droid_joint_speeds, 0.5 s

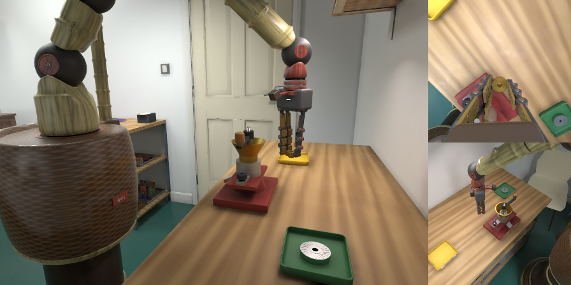R joints -25 31 28 73 0 48 -35, 634 281 134, -1 -1 -100, 87 -50 0, 30. Torso joints 263. Base. Camera 755 -520 346, -42 88 -23, 91 42 -3

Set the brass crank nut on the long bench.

[-0.01, 0.24, 0.05, -0.13, 0.00, -0.16, 1.63, 0.85, 0.000, 0.000, 0.000, 0.000]
